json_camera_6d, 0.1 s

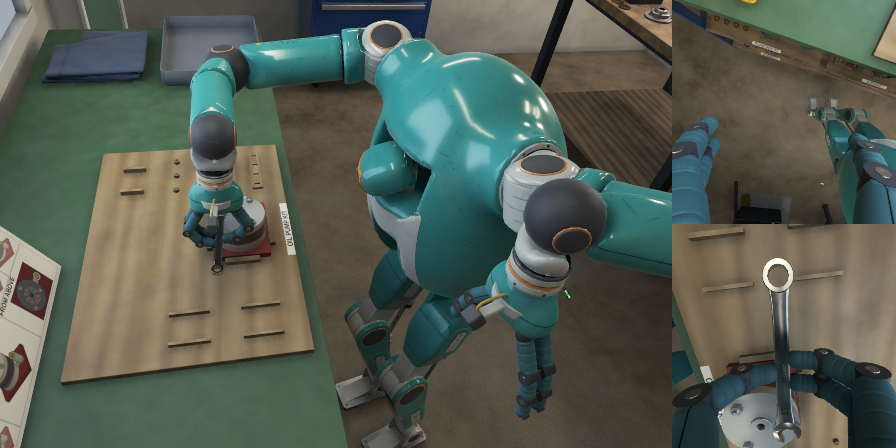R -217 33 973, -11 72 68, -99 1 -17, 8, tips 0 -14 129, 12 11 130, -12 11 130. L 196 162 656, -8 72 69, -43 -65 63, 126, tips 0 75 145, 12 -74 147, -12 -74 147. Base. Camera 822, 7 -72 -69
{"right": {"position": [-0.217, 0.033, 0.973], "rotation": [0.129, 0.694, -0.708, -0.985, 0.008, -0.172], "gripper": 0.008, "thumb": [0.000, -0.014, 0.129], "index": [0.012, 0.011, 0.130], "middle": [-0.012, 0.011, 0.130]}, "left": {"position": [0.196, 0.162, 0.656], "rotation": [-0.899, 0.246, -0.363, -0.431, -0.649, 0.627], "gripper": 0.126, "thumb": [0.000, 0.075, 0.145], "index": [0.012, -0.074, 0.147], "middle": [-0.012, -0.074, 0.147]}, "base": [0.000, 0.000, 0.000]}

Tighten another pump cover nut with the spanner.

{"right": {"position": [-0.218, 0.043, 0.982], "rotation": [0.130, 0.693, -0.710, -0.985, 0.006, -0.174], "gripper": 0.000, "thumb": [0.000, -0.004, 0.124], "index": [0.012, 0.003, 0.126], "middle": [-0.012, 0.002, 0.125]}, "left": {"position": [0.196, 0.161, 0.656], "rotation": [-0.899, 0.246, -0.363, -0.431, -0.649, 0.627], "gripper": 0.126, "thumb": [0.000, 0.075, 0.145], "index": [0.012, -0.074, 0.147], "middle": [-0.012, -0.074, 0.147]}, "base": [0.000, 0.000, 0.000]}
